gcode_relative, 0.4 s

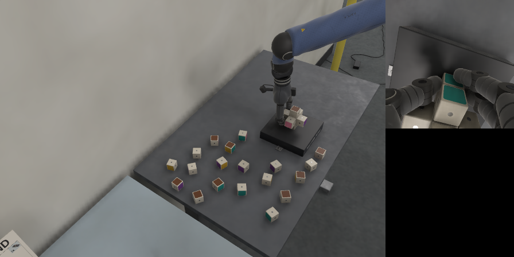R 784 -311 71, -10 -7 -99, 47 -88 1, 19, tips 0 -22 176, 15 14 176, -15 25 179. Base. Camera 199 556 1013, 59 -41 -70, -64 -77 -8

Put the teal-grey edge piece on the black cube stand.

G91 G1 X-12.3 Y-2.8 Z-0.3 A0.3 B0.2 C0.0 S4.8
M100 (thumb) 0.0 -0.9 0.4
M100 (index) 0.0 1.7 0.1
M100 (middle) 0.0 1.2 0.2
